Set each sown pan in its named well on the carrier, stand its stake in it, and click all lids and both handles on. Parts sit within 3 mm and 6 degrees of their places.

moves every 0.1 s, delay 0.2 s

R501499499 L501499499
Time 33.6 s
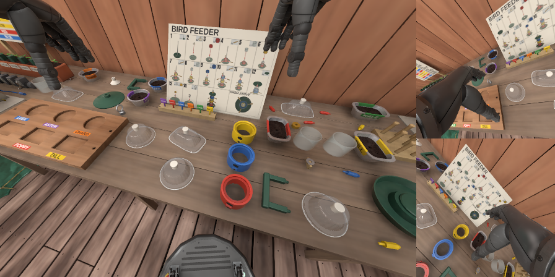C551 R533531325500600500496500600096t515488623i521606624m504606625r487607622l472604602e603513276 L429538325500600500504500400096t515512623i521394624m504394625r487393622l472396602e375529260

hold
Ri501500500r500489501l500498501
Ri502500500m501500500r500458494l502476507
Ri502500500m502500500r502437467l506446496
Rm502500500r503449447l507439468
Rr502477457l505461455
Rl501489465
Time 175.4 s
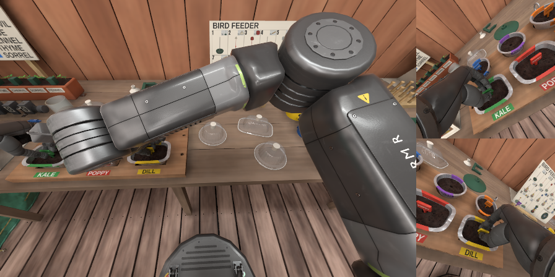C551 R456588310494600507507494600003t515534624i523551626m507555625r490543556l478542551e534527301 L385588306503600503496503400004t515463624i524444625m506444625r490457556l478458551e362558208

Rt500492500i500516499m500508500r500500503 Lt500506500m500494500r500502504
Rt500495500i500512499r500499504l501498505 Li500496500l500502505
Rt500499500i500509499r500497505l501499503 Lt501503500r500501507
Rt501502500i500501499r500498506l501499506
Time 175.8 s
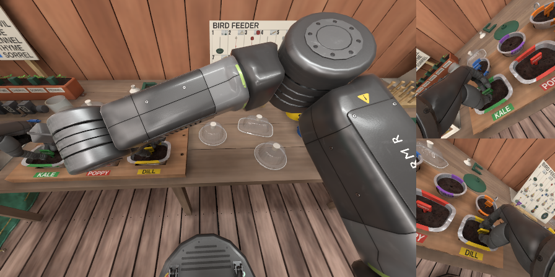C551 R457588310494600507507494600015t515530624i524559628m507561625r490543557l478541551e534527300 L385588306503600503496503400014t514467624i524438625m506439625r490458557l478459551e362558208

Rr500500504 Lr500500504l501501503
Rr500501503l500499504 Lr500500502l501501503
Rt500501500r500500502l500500502 Lr500500502
Rl500500501 Ll500500502
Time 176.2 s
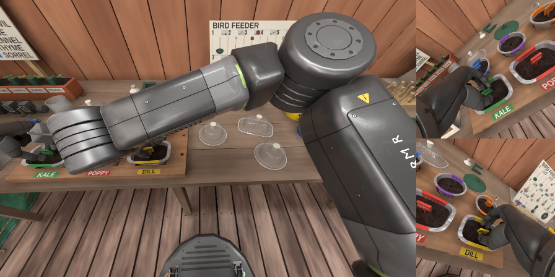C551 R457588310494600507507494600020t515529624i523564625m507564625r490541564l479540558e534527300 L385588306503600503496503400018t515470624i524437625m506437625r490459565l479461557e363558208

hold
hold
Rt500504500i500495500m500495500 L501486499
L501474499t500501500i500498500m500498500
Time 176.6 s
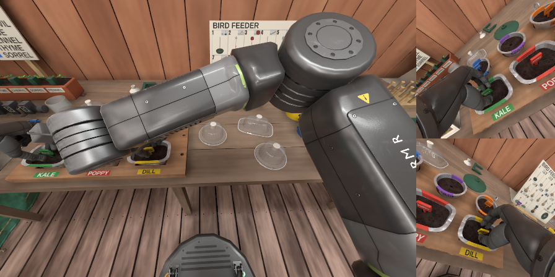C551 R457588310494600507507494600020t515530624i523564625m507564625r490541566l479539559e534527300 L385588306503600503496503400018t515470624i524437625m506437625r490459566l479461559e362558208

Rt500504500i500495500m500495500 L501468500
Rt500504500i500495500m500495500 L502472500
Ri500495500m500495500 L501482499
Rt500504500i500495500m500495500 L501491499
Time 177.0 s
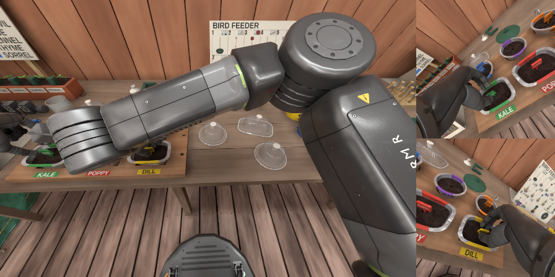C551 R457588310494600507507494600010t515534624i523559625m507559625r490541566l479539559e534527300 L385579307503600503496503400021t515471624i524435625m506435625r490459566l479461559e362557211

Rt500504500i500495500m500495500
Rt499500500i500497500m500499500
Rt500504499i499498499m499499499
Rt501509497i499497498m499497498r500500497l500500497
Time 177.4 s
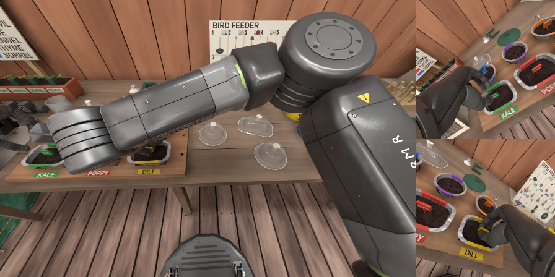C551 R457588310494600507507494600003t515536625i524554626m507554626r490541566l479539559e534527300 L385576307503600503496503400021t515471624i524435625m506435625r490459566l479461559e362557212

Rt501512496i499497498m499496498l501500497
R501498499i499496498m500495497r500500497
R501497499t501511496i499494498m500494497r500500497l501501498
R501496499l500500498
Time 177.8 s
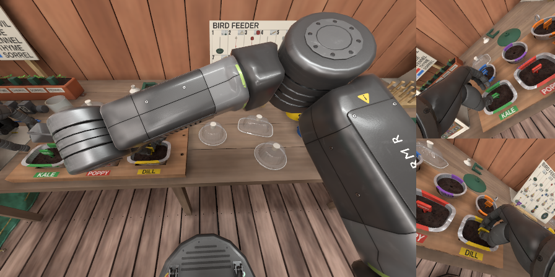C551 R457588310494600507507494600001t515538624i523554625m506554625r490541563l479539557e534527300 L385576307503600503496503400021t515471624i524435625m506435625r490459566l479461559e362557212

R501497499500499499500r500500497l500500498
R501498499500498499500r500500497l500500498
R501499499500497499500
R501499499500497499500r500501497l500501498
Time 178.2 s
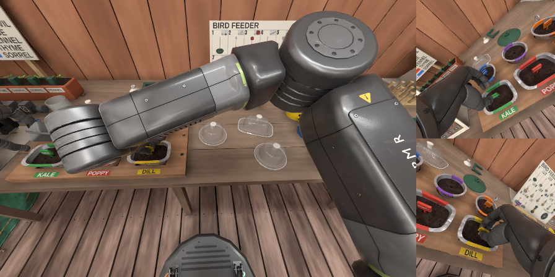C551 R457587310494600507507494600001t515538624i524553625m506553625r490541560l479540555e534527300 L385576307503600503496503400021t515471624i524435625m506435625r490459566l479461559e362557212

R501499499499498498500
R501499499499498498500
R501499499499498498500r499501499l500501499
R501499499500497499500
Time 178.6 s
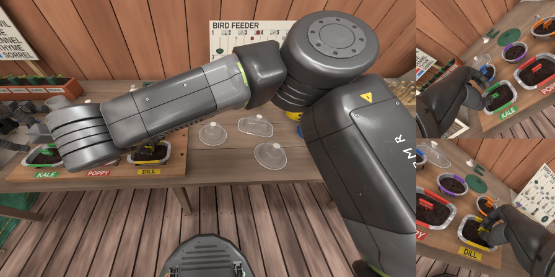C551 R457587310497600506503494600001t515538624i524553625m506554625r490541557l479541552e534527300 L385576307503600503496503400021t515471624i524435625m506435625r490459566l479461559e362557212

R501499500500497499500
R501499500500497499500
R501499499499497498500
R501499499
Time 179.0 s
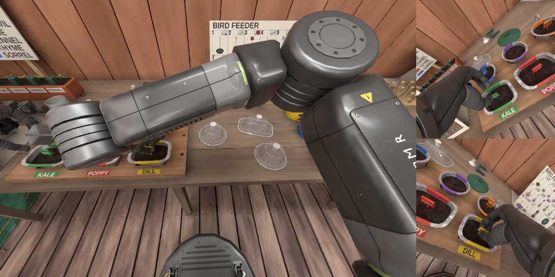C551 R457587309498600505500495600001t515538624i524553625m506554625r490542556l478542551e534527300 L385576307503600503496503400021t515471624i524435625m506435625r490459566l479461559e362557212

R501500499e498505501
R501501499e498507502
Re499506502
Rt501505498i499497499m500497499
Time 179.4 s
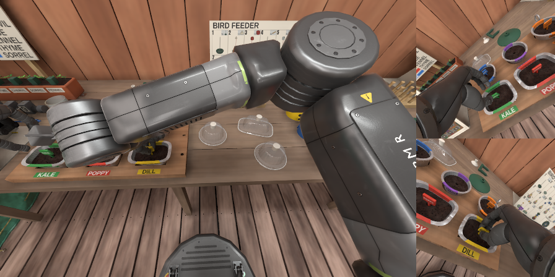C551 R457587310500600504497496600001t515538624i524553625m506554625r490542556l478542551e534528301 L385576307503600503496503400021t515471624i524435625m506435625r490459566l479461559e362557212

Rt499500500i500499500m500499500
Rt500499500i500501500m500501500
Rt500499500i500502500m500502500
Rt500499500i500503500m500503500
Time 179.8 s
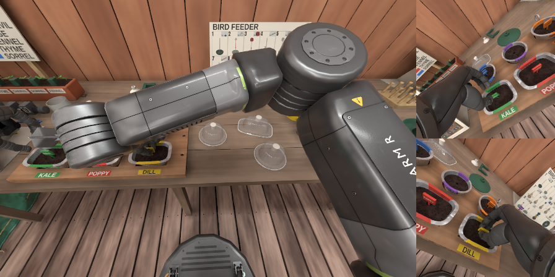C551 R457588310500600504497496600002t515537624i524554625m507554625r490542556l478542551e534529302 L385577307503600503496503400021t515471624i524435625m506435625r490459566l479461559e362557212

Rt500498500i500503500m500503500
Rt500494500i500508500m500508500r500498502l500499501
Rt500495500r500498506l501497503
Rl501498505
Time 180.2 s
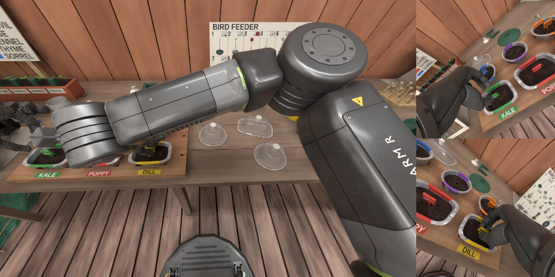C551 R457588310500600504497496600007t515535624i524556625m507557625r490542556l478542551e534529302 L385577307503600503496503400021t515471624i524435625m506435625r490459566l479461559e362557212

Rl500499503
Ri500501500r500500502l500500502
Rr500500502l500500502
hold
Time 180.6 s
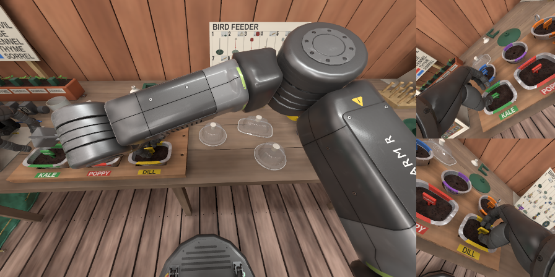C551 R457588310500600504497496600018t515530624i524563625m507564625r490540562l478539556e534529302 L385577307503600503496503400021t515471624i524435625m506435625r490459566l479461559e362557212

Rr500500502l501500502
Rr500500502l501500502
R501497499 L503499500
R502485499 L513499506
R506473500t500497500i500503500m500503500 L526499514500500501500
R524469501t500493500i500506500m500507500 L540499522
R544475501i500506500 L548500528499499501500
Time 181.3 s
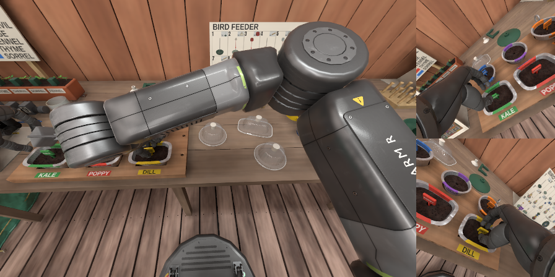C551 R457587310500600504497496600019t515530624i524564625m507564625r490540566l479539559e535529301 L386577308503600503496503400021t515471624i524435625m506435625r490459566l479461559e362557213

R558484502e554490503 L553500531
R562492502 L555499531
R563497502 L554499530500499500500e509486554
R563499501 L553499530
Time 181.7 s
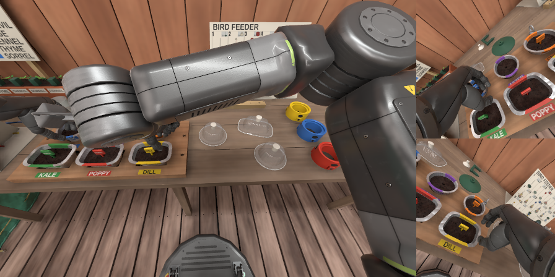C551 R470577310499600505497495600032t515524624i524570625m507570625r490540566l479539559e549524302 L403577318502600502497502400021t515471624i524435625m506435625r490459566l479461559e362553230

R563499501 L553499531501498501500
R562500501e564506485 L553500530
R562499501 L554500531500499500500
R560499501 L553499531500499500500
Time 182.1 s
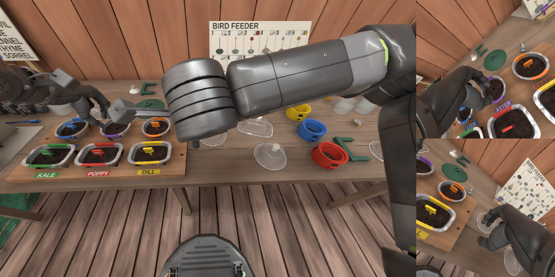C551 R494576311499600505497495600032t515523624i524570625m507571625r490540566l479539559e573525300 L423577330502600501499501400021t515471624i524435625m506435625r490459566l479461559e367548251

R550499501 L554500531
R536500500 L553500530500499501500e540490547
R520499499 L553500530e545490545
L553500531500499500500e547492541
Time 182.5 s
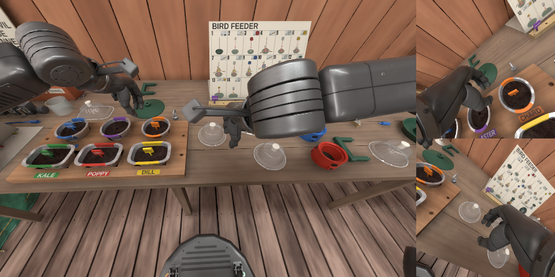C551 R516576312499600504497496600032t515523624i524570625m507571625r490540566l479539559e596529291 L443577342501600501500501400021t515471624i524435625m506435625r490459566l479461559e378544272

L553500531501499500500e549495537
L553500531501499500500e551496533
L553499530501499500500e554498530
L553500530500499500500e557498526
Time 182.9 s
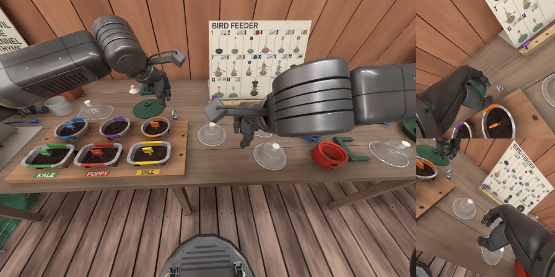C551 R521576311499600504497496600032t515523624i524570625m507571625r490540566l479539559e601531288 L464578354501600500501500400021t515471624i524435625m506435625r490459566l479461559e397541288

L552500530e559499522
L552500531501499500500e563499518
L551501530501499500500
L548501528501499500500
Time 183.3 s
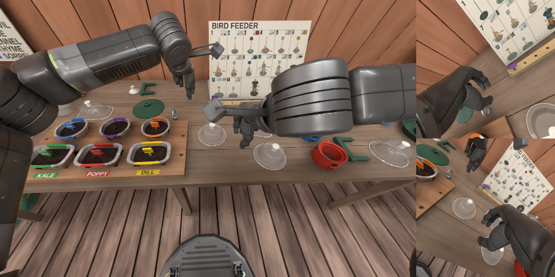C551 R521576311500600504497496600032t515523624i524570625m507571625r490540566l479539559e601530288 L485578366500600499502499400021t515471624i524435625m506435625r490459566l479461559e418540298

L538504523501499500500
L527506516
L513505509
hold
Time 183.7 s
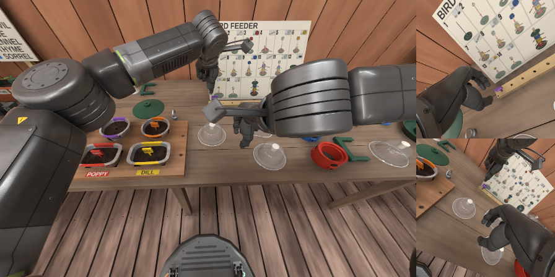C551 R521576311500600504497496600032t515523624i524570625m507571625r490540566l479539559e601530288 L504580378500600499504499400021t515471624i524435625m506435625r490459566l479461559e446542302

hold
hold
hold
hold
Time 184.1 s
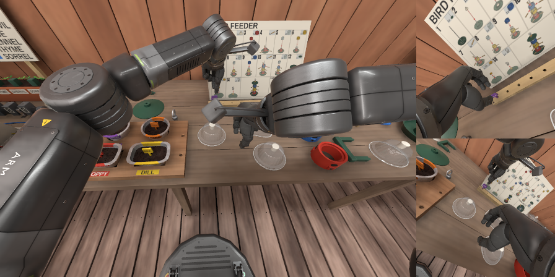C551 R521576311500600504497496600032t515523624i524570625m507571625r490540566l479539559e601530288 L507581380500600500504500400021t515471624i524435625m506435625r490459566l479461559e448542302

hold
hold
R497499499 L497499499
hold
hold
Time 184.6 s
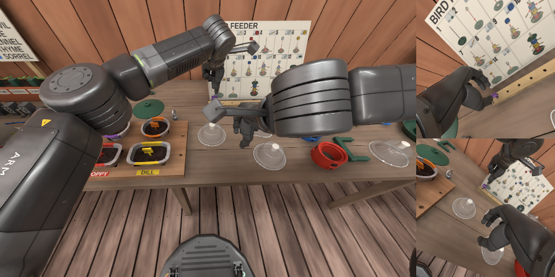C551 R521576311499600504497496600032t515523624i524570625m507571625r490540566l479539559e601530288 L507581380500600500504500400021t515471624i524435625m506435625r490459566l479461559e448542302

hold
L498501498500503500500
L496505497500505500500
L495512498499505500500
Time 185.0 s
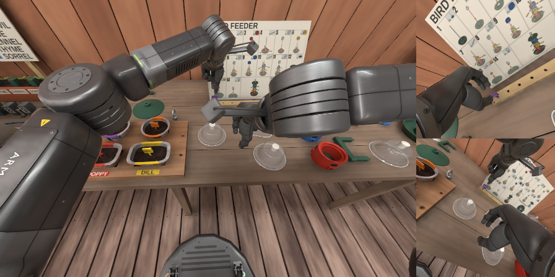C551 R520576311499600504497496600032t515523624i524570625m507571625r490540566l479539559e600530288 L506581380500600500503500400021t515471624i524435625m506435625r490459566l479461559e447542302

L496518498499504500500t500498500i500501500m500502500
L499520499i500499500m500500501
L499517499t500494499i499501500m500502500r500500498l500499499
L499510499t500499500i500503500m500502500r500501500l501500500
